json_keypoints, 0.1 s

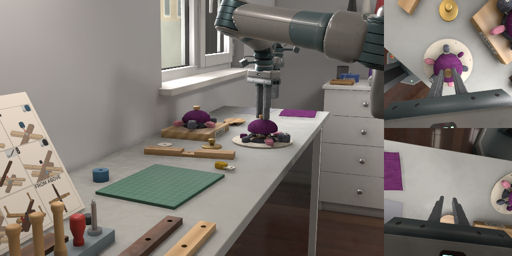R 654 -447 932, 0 0 -100, -20 98 0, 27. L 557 -138 899, 0 0 -100, 93 -38 0, 26. Base. Camera -184 1384 1195, 56 -80 -20, -82 -57 -1
{"right": {"points": [654.1, -447.4, 1051.6, 658.9, -470.7, 931.6, 649.3, -424.2, 931.6]}, "left": {"points": [557.5, -138.0, 1018.9, 578.5, -146.6, 898.8, 535.7, -129.1, 899.0]}, "base": [0.0, 0.0, 0.000]}

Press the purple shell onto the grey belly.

{"right": {"points": [654.2, -448.1, 1051.2, 658.9, -471.3, 931.2, 649.3, -424.8, 931.3]}, "left": {"points": [557.4, -137.8, 1017.5, 566.2, -141.4, 897.5, 547.7, -133.8, 897.6]}, "base": [0.0, -0.1, 0.000]}
